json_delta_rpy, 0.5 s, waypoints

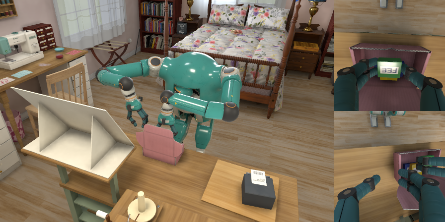R 452 -158 138, 1 27 -96, 2 96 27, 37, tips 0 -28 145, 12 26 147, -12 26 147. L 445 -8 87, 9 0 -100, 1 100 0, 43, tips 0 30 145, 12 -30 146, -12 -30 147. Base. Camera 1393 394 884, -79 -33 -52, -39 92 1

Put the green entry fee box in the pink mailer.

{"right": {"position": {"x": 0.0, "y": 0.0, "z": 0.1}, "thumb": {"thumb_x": 0.0, "thumb_y": -0.2, "thumb_z": -0.1}, "index": {"index_x": 0.0, "index_y": -0.3, "index_z": -0.1}, "middle": {"middle_x": 0.0, "middle_y": -0.3, "middle_z": -0.1}}, "left": {"position": {"x": -3.1, "y": 1.0, "z": -24.0}, "rotation": {"roll": -0.1, "pitch": 0.0, "yaw": 0.0}, "grip": 0.22, "thumb": {"thumb_x": 0.0, "thumb_y": -13.6, "thumb_z": -3.2}, "index": {"index_x": 0.0, "index_y": 10.8, "index_z": -2.1}, "middle": {"middle_x": 0.0, "middle_y": 10.3, "middle_z": -2.0}}, "base": {"forward": 0.0, "left": 0.1, "turn_left": 0.0}}
